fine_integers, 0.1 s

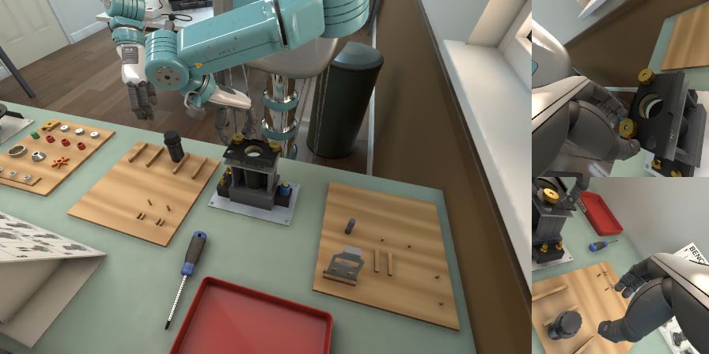R 434 -144 203, 0 1 -100, 82 58 1, 50, tips 15 14 124, 21 80 126, 4 79 125. L 403 89 185, -1 0 -100, 91 -42 -1, 36, tips 15 -21 124, 21 -73 126, 4 -72 125. Base. Camera 785 376 567, -59 -33 -74, -49 87 1
43428,-14359,20265,-14421,-27908,-99,5003,1510,1439,12426,2102,7958,12553,430,7925,12499,40327,8888,18452,-26468,-16842,160,3636,1530,-2100,12434,2119,-7273,12555,424,-7200,12479,0,0,0

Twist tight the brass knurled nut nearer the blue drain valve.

43418,-14370,20296,-14423,-27907,-98,5044,1510,1404,12428,2099,7955,12513,383,7933,12510,40319,8958,19686,-26395,-16957,160,3644,1500,-2083,12436,2114,-7266,12557,427,-7192,12483,0,0,0
